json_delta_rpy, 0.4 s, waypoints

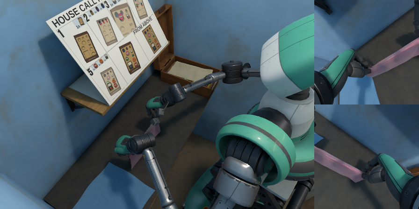R 470 167 123, -5 5 -100, 97 23 -3, 0, tips 16 36 125, 24 51 126, 7 51 125, -10 43 56, -22 42 51. L 421 358 123, -2 -6 -100, -97 -22 3, 0, tips 15 -38 126, 24 -50 126, 6 -52 126, -10 -43 56, -22 -42 51. Base. Camera 33 573 912, 47 -46 -76, -72 -69 -3

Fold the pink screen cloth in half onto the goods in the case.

{"right": {"position": {"x": -1.4, "y": -1.4, "z": 0.0}, "rotation": {"roll": 0.1, "pitch": 0.9, "yaw": -0.1}, "thumb": {"thumb_x": 0.7, "thumb_y": 20.6, "thumb_z": -7.6}, "index": {"index_x": -3.1, "index_y": -10.0, "index_z": -4.0}, "middle": {"middle_x": -1.2, "middle_y": -8.4, "middle_z": -4.4}, "ring": {"ring_x": -0.2, "ring_y": -0.1, "ring_z": 0.0}, "little": {"little_x": 0.8, "little_y": -1.2, "little_z": 1.3}}, "left": {"position": {"x": 2.8, "y": -0.1, "z": 0.0}, "rotation": {"roll": 0.4, "pitch": -0.4, "yaw": -0.7}, "thumb": {"thumb_x": 2.5, "thumb_y": -23.6, "thumb_z": -8.9}, "index": {"index_x": -3.1, "index_y": 10.4, "index_z": -4.2}, "middle": {"middle_x": -0.8, "middle_y": 9.7, "middle_z": -5.0}, "ring": {"ring_x": 0.0, "ring_y": 0.3, "ring_z": -0.2}, "little": {"little_x": 0.6, "little_y": 0.8, "little_z": 0.6}}, "base": {"forward": -0.1, "left": 0.0, "turn_left": 0.0}}
